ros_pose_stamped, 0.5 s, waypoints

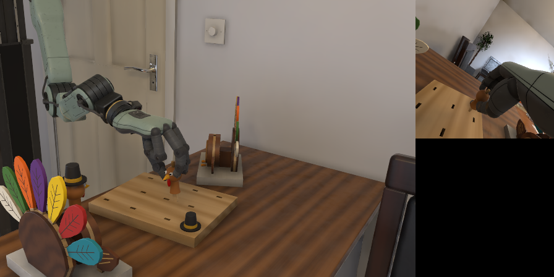R 663 -407 128, 44 -14 -89, 82 -32 46, 28, tips 19 31 148, 31 78 150, 8 78 149, -14 52 67. Camera 925 -1184 477, -22 92 -32, 97 24 4
pose: {position: {x: 0.6631, y: -0.4069, z: 0.1276}, orientation: {x: 0.800, y: 0.551, z: 0.148, w: 0.188}}
gripper: {position: 0.0283}
thumb: {thumb_x: 0.0195, thumb_y: 0.0308, thumb_z: 0.1483}
index: {index_x: 0.0313, index_y: 0.0784, index_z: 0.1497}
middle: {middle_x: 0.0079, middle_y: 0.0779, middle_z: 0.1491}
ring: {ring_x: -0.0138, ring_y: 0.0522, ring_z: 0.0671}

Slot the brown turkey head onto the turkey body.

pose: {position: {x: 0.6762, y: -0.2337, z: 0.1780}, orientation: {x: 0.919, y: 0.314, z: 0.085, w: 0.223}}
gripper: {position: 0.0135}
thumb: {thumb_x: 0.0206, thumb_y: 0.0482, thumb_z: 0.1441}
index: {index_x: 0.0299, index_y: 0.0701, index_z: 0.1475}
middle: {middle_x: 0.0077, middle_y: 0.0700, middle_z: 0.1463}
ring: {ring_x: -0.0137, ring_y: 0.0522, ring_z: 0.0670}
